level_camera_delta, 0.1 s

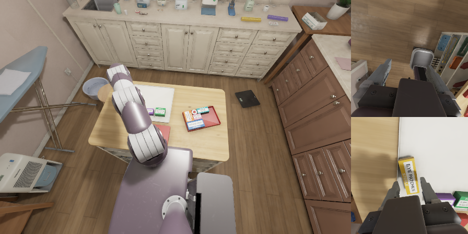R -332 813 609, 0 100 0, 98 0 19, 56. L -490 641 -308, 0 100 0, 12 0 99, 94. Base. Head -83 62. Camera 885, 0 88 47, 100 0 0

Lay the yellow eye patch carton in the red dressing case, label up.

R501508500500501500497 L500500500 B500500500
